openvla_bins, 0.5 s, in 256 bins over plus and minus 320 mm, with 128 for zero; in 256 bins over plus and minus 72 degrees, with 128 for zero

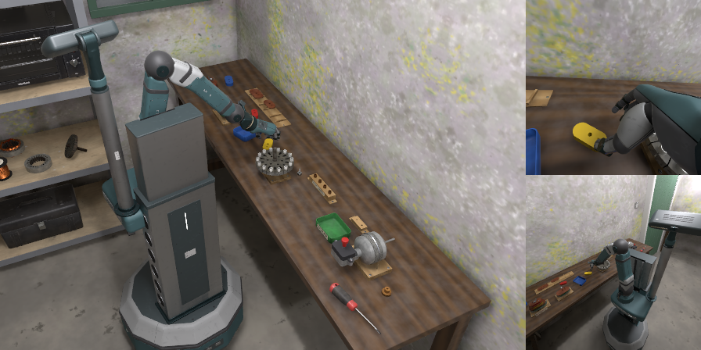R 24 -158 2053, 9 39 92, 99 8 -13, 40, tips 15 9 124, 15 84 125, 6 43 74. Base. Camera 2035, 0 -78 -63

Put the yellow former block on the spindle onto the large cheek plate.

127 133 144 141 133 131 97 128 129 128 128 127 128 128 128 128 128 128 128
